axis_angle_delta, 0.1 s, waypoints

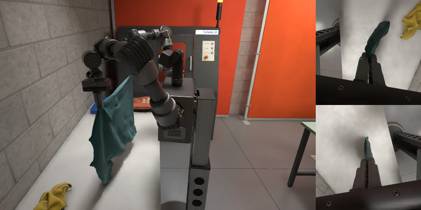R 387 -297 557, -8 0 -100, -100 0 8, 2. L 386 300 556, -8 0 -100, 100 0 -8, 4. Base. Camera 9 1151 934, 12 -91 -39, -99 -13 1

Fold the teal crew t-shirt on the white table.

right position: -0.1 -0.1 0.0; rotation: 0.05 -0.80 0.60 0.3; gripper: 0.0
left position: -0.1 0.1 0.1; gripper: 0.6
base: -1.0 0.0 5.7
